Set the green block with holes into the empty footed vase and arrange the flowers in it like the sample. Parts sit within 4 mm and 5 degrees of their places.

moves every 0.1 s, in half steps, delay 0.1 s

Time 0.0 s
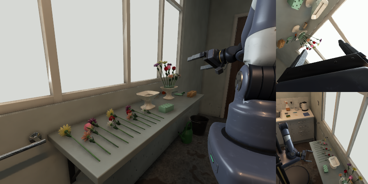C512 R580498439447522582418461457110e589420342

hold
B503505500
B509516500
B516530500
B521539499
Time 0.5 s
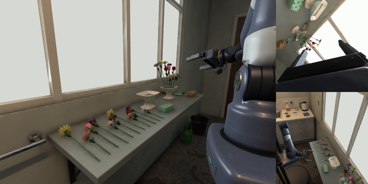C512 R577498436447522582418461457110e586420340

B522540499
B518532500
B510518500
hold
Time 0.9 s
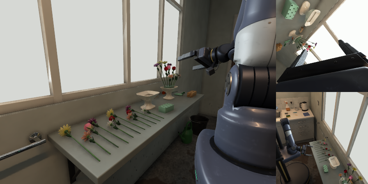C512 R562498424447522582418462457110e572420328

hold
hold
hold
hold
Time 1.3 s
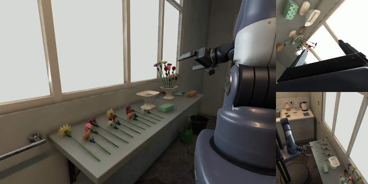C512 R563498424447522582418461457110e571420328

hold
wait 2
R497500501502498496500
R494502500505492489500
R487504499506488481500
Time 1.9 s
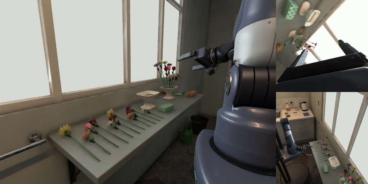C512 R563498424447522582418462457110e571420328

R486506498509484473500
R482508497514476467500
R480510496517470459500
R478514495520466452500
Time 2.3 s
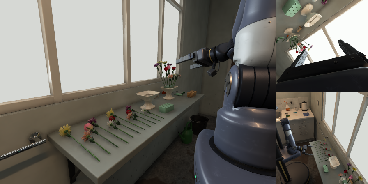C512 R560499424441527576419482444110e571420328

R476516495525460445500
R480520492528454442500
R482522491532448438500
R487524490534442434500
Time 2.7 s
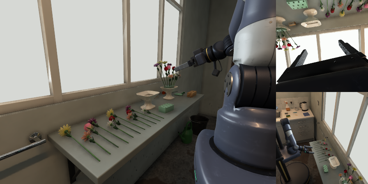C512 R555503422434540564440524423110e572421329

R491528490538436429500
R500530489541430428500
R508528490541424428500
R517526496543416427500
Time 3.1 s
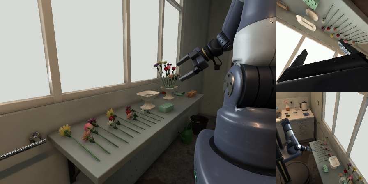C512 R553509420434560546503563423110e572421331

R528522501543412427500
R536518506541410426500
R545514512539404425500
R550508521533400425500
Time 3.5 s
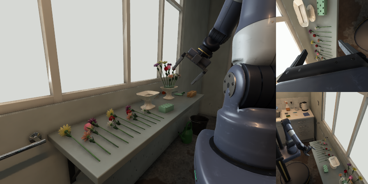C512 R559514420450581530577557473110e572421334

R552504526527398425500
R545502527519402428500
R540502529511404431500
R531500535504410432500
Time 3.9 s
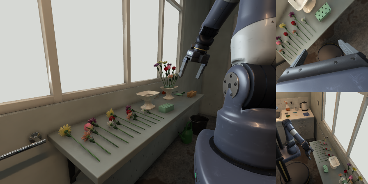C512 R569515426481596523588505548110e572421338

R525496539499416435500
R518490544497422438500
R512482550497426440500
R504476554496432442500
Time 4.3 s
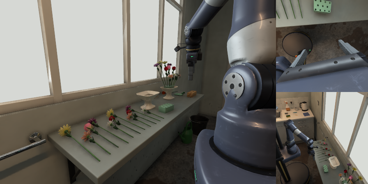C512 R575514434516596522534473590110e570422345

R497470555497436445500
R491466553497442449500
R485464552496448451500
R482464549498454454500
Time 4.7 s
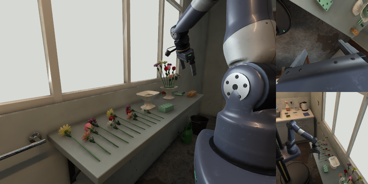C512 R574508446541585534475474593110e566424351

R477466545500458459500
R475466539499464465500
R478470532500472470500
R481474525499478476500
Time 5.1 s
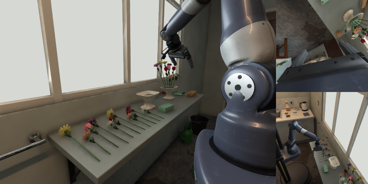C512 R569501456553570548441489580110e562425355

R483480519499482480500
R488488513501488487500
R495494507500494494500
R499496502501498498500
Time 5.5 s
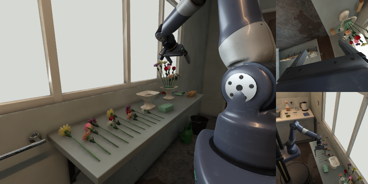C512 R566496460556562555430500571110e560426356

hold
hold
R498502499500500500468
R495522502
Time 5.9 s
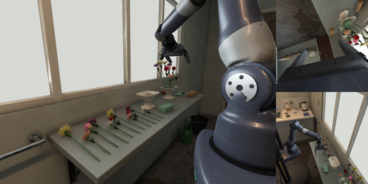C512 R565496461556562556429500571110e560426356

R491544507
R484572513
R479592515503502499500
R475602518
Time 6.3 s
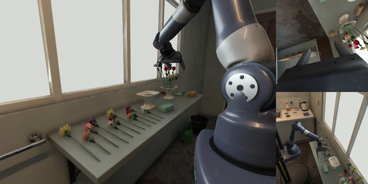C512 R562508463556561556430500571078e557428361

R475602518
R475606518
R477604519
R477602519503500499500
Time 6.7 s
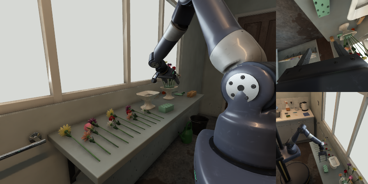C512 R557531467557561556430500572078e549438376

R478600517
R479592515
R482572512500500500500
R488552508
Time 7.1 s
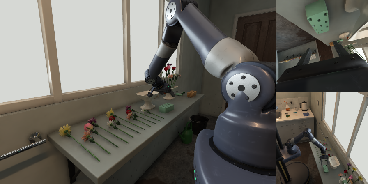C512 R552552471558560556431500572078e542451389

R492534503
R497516501
hold
hold
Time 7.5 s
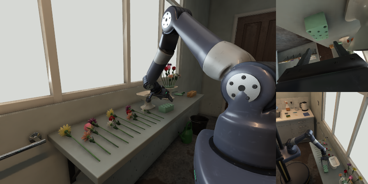C512 R551559472558559556430500572078e539457393

hold
R501498498
hold
R502496496
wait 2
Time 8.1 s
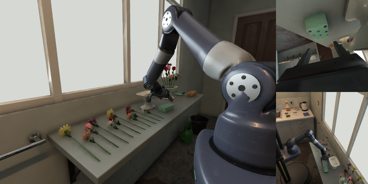C512 R551559472558560556430500572078e539457393

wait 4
R504518506
R505538513
R507546514
R506542511
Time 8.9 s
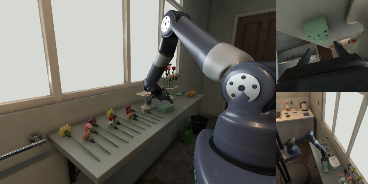C512 R551564474558560556431500572078e539460395

R506534507
R505526504
R503514499
R501504498
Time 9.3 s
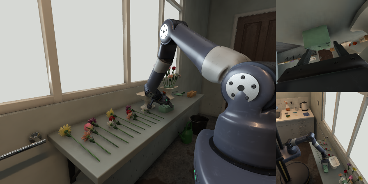C512 R553571476558559556431500572078e538467399

hold
R501498498500500500476
hold
hold
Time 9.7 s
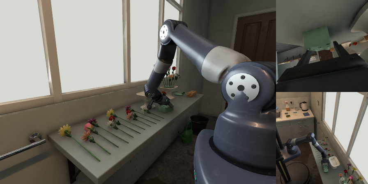C512 R553571476558559556431500572073e538467399

hold
hold
hold
R500498500502500501493
R500498500502500501504
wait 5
R503480499
R503458497
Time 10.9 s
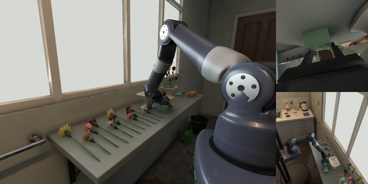C512 R553571476558559556431500572059e538467399

R506430496
R507410494501502498500
R505402493
R497402497
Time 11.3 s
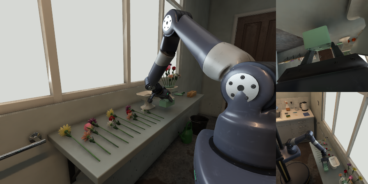C512 R553558475558559556431500572059e541458394

R474414505500496500500
R447430513500492500500
R424460521501492498500
R411486526501492498500
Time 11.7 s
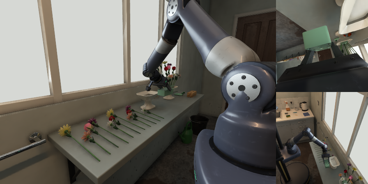C512 R548540476556560557429500570059e542449386

R406500528502490501500
R409502525502490501500
R420502521500492500500
R437500517500494500500
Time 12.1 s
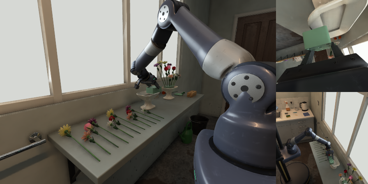C512 R528539482553559561424500565059e533455388

R458498513502494501500
R474498506
R488498502
hold
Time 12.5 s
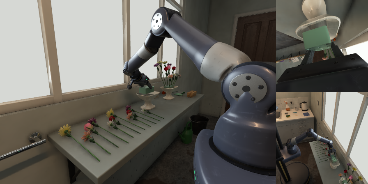C512 R517540485550559563422500563059e528460389

hold
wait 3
R503494499
hold
hold
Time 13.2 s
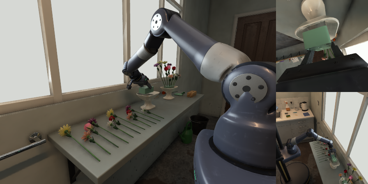C512 R517540486550559563422500562059e528461389

hold
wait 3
R508506508
R517516518501498498500
R519524523
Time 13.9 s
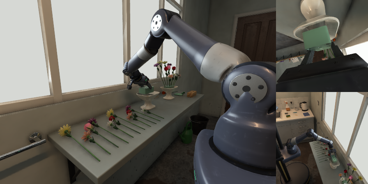C512 R518541487550559563422500562059e528461390

R516524519
R510522513501500498500
R507518505
R503514499
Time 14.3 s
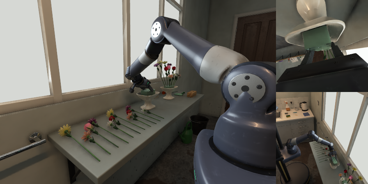C512 R521547491551559563422501562059e529466394

R501510498
hold
hold
hold
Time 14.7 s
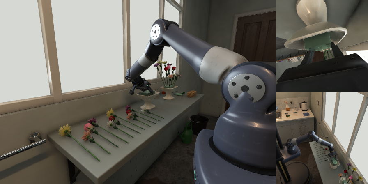C512 R521549491551559563422501562059e528468395

hold
R502496496
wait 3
R501498498
hold
R502498496
R503500497500498500513
hold
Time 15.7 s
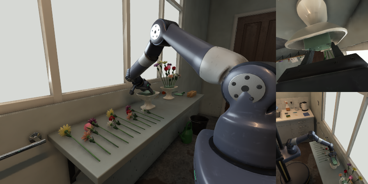C512 R521550491551559563422501562059e528468395

hold
hold
hold
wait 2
R497480492501504503500
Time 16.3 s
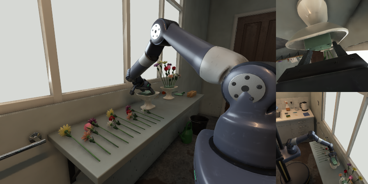C512 R521550491550559564421501561072e528468395

R493458486501508503500
R490442476500516504500
R491440468499524508500
R496454462498530510500
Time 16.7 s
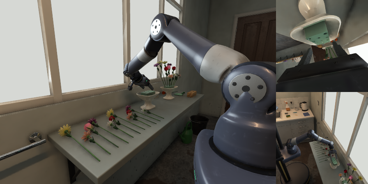C512 R519541488554560559427498568072e528464392

R500472459500532511460
R502488460500534511460
R503496460499536513460
R505502461497534512460
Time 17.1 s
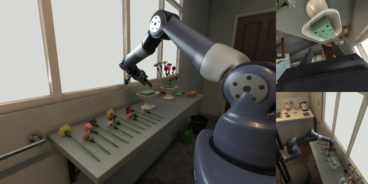C512 R519536479561565545446494584058e527462390

R505504461498534510467
R503508460500534511500
R503514460499534513500
R503516460499534513500
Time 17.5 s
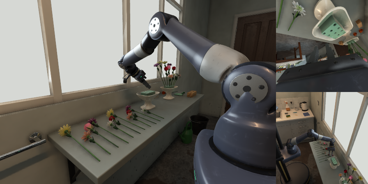C512 R519537471564571527470491595022e526464390

R503518462498534510500
R502522460498534510500
R502526460499534513500
R502526460499534513500
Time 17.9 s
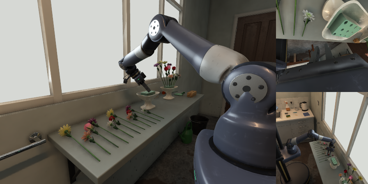C512 R519542462563577510496490599020e526465392

R501528461498534510500
R499532461497534512500
R499532461499534513500
R501532461500534511500
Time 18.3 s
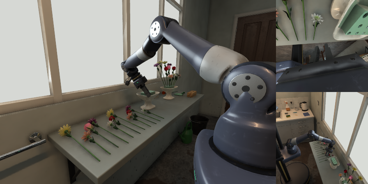C512 R519549454556582494522492597020e527466393

R501536461499534513500
R498536462499534513500
R498536462500532511500
R498534467498528510500
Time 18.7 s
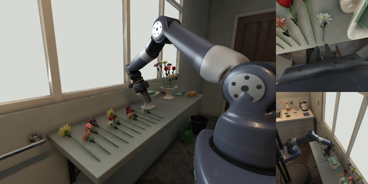C512 R518557446545587480547496588020e530466394

R498528473498524510500
R499520480500516506500
R499512487500510504500
R500504494
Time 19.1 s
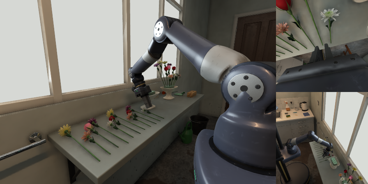C512 R518563441537589473560499580020e532466395

R501500498500502500500
hold
hold
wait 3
R504514495
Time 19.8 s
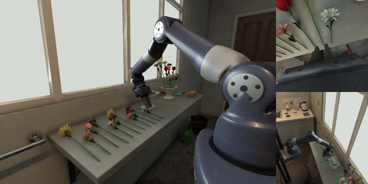C512 R518564441536589472561500579020e532466395

R505532493500502500500
R507542494
R508546492499502502500
R507540494
